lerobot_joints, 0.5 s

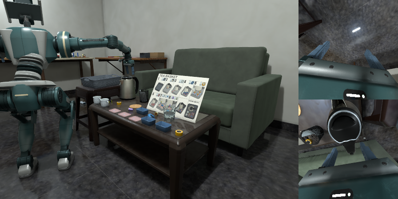R joints 72 104 -85 78 -89 72 -143, 268 -711 643, 7 -13 -99, 88 48 0, 70. L joints 73 61 -52 109 84 -106 31, 452 309 769, 17 -3 -98, 21 98 1, 110. Torso joints 109. Base. Camera -1326 -426 817, 93 -27 -26, -29 -96 -1
{"right_j1.pos": 72.4, "right_j2.pos": 104.1, "right_j3.pos": -84.8, "right_j4.pos": 78.2, "right_j5.pos": -88.5, "right_j6.pos": 72.1, "right_j7.pos": -143.4, "right_grip.pos": 64, "left_j1.pos": 73.0, "left_j2.pos": 61.3, "left_j3.pos": -51.6, "left_j4.pos": 108.9, "left_j5.pos": 83.8, "left_j6.pos": -106.3, "left_j7.pos": 30.8, "left_grip.pos": 100, "t1.pos": 108.9, "forward.pos": 0.0, "left.pos": 0.0, "turn_left.pos": 0.0}

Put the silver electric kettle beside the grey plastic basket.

{"right_j1.pos": 68.4, "right_j2.pos": 99.5, "right_j3.pos": -92.7, "right_j4.pos": 73.2, "right_j5.pos": -86.8, "right_j6.pos": 58.1, "right_j7.pos": -143.3, "right_grip.pos": 64, "left_j1.pos": 73.0, "left_j2.pos": 61.3, "left_j3.pos": -51.6, "left_j4.pos": 108.9, "left_j5.pos": 83.7, "left_j6.pos": -106.3, "left_j7.pos": 30.8, "left_grip.pos": 100, "t1.pos": 108.9, "forward.pos": -0.2, "left.pos": -0.1, "turn_left.pos": 0.0}
